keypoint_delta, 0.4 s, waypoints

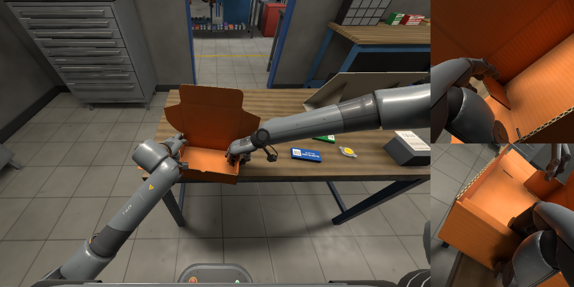R 93 558 385, 2 100 -1, -98 2 21, 10, tips 15 38 120, 25 65 124, 6 66 123, -14 67 121. L -144 528 385, -2 99 11, -13 11 -98, 96, tips 17 26 115, 30 -117 116, 6 -132 108, -19 -118 114. Base. Head 0 49. Camera 1392, 0 75 66, 100 0 0

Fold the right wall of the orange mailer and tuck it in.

R506503501481502504500499500t505526488i499482494m500491496r500494498 L500506504499497491499505492t500500500i500500500m500507504r500500500 B500500500
